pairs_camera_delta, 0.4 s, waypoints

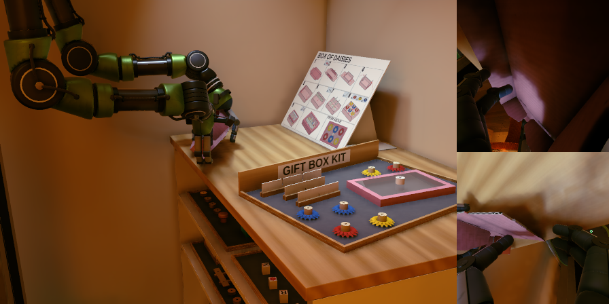R -56 1 1334, 8 76 64, -11 64 -76, 60, tips 0 -39 138, 12 37 138, -12 38 138. L -35 -45 1493, -2 100 2, 99 2 -12, 88, tips 0 49 145, 12 -73 143, -12 -39 141. Base. Camera 413, -3 -96 -28

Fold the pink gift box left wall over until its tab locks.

R: position x=+0 y=+0 z=+0 thumb thumb_x=+0 thumb_y=+0 thumb_z=+0 index index_x=+0 index_y=+0 index_z=+0 middle middle_x=+0 middle_y=+0 middle_z=+0 | L: position x=-1 y=+5 z=+0 rotation rx=-0.6 ry=+0.8 rz=-0.6 grip=-16 thumb thumb_x=+0 thumb_y=-9 thumb_z=-8 index index_x=+0 index_y=+8 index_z=+3 middle middle_x=+0 middle_y=+7 middle_z=-10 | base forward=+0 left=+0 turn_left=+0.0
